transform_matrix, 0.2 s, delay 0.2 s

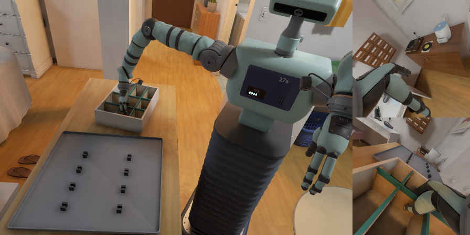R 116 -609 47, -3 21 -98, 96 26 3, 0, tips 13 33 105, 19 45 105, 3 46 105. L 497 117 443, 0 0 -100, -100 0 0, 81, tips 13 10 103, 18 -89 104, 3 -90 105. Base. Camera 892 -13 749, -75 -30 -59, -45 88 12
right matrix: -0.265 0.964 -0.028 0.116 0.940 0.265 0.214 -0.609 0.213 0.031 -0.977 0.047; gripper: 0.000; thumb: 0.013 0.033 0.105; index: 0.019 0.045 0.105; middle: 0.003 0.046 0.105
left matrix: 0.000 -1.000 0.000 0.497 -1.000 0.000 0.000 0.117 0.000 0.000 -1.000 0.443; gripper: 0.081; thumb: 0.013 0.010 0.103; index: 0.018 -0.089 0.104; middle: 0.003 -0.090 0.105
base: 0.000 0.000 0.000

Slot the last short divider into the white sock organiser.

right matrix: -0.265 0.964 -0.028 0.116 0.941 0.265 0.213 -0.610 0.212 0.030 -0.977 0.047; gripper: 0.012; thumb: 0.013 0.025 0.105; index: 0.018 0.053 0.105; middle: 0.003 0.054 0.106
